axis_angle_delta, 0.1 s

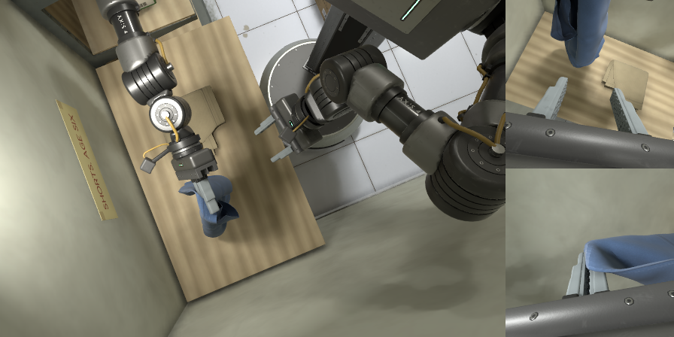R 665 -45 441, 56 80 -23, 28 -44 -85, 3. L 482 -18 400, 57 -28 -78, -44 -90 0, 60. Base. Camera 597 12 1226, -6 -4 -100, -54 84 0

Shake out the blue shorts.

right position: 0.2 -0.4 1.2; rotation: -0.22 0.92 -0.31 8.2; gripper: 0.5
left position: 0.0 0.0 0.0
base: 0.0 0.0 0.0
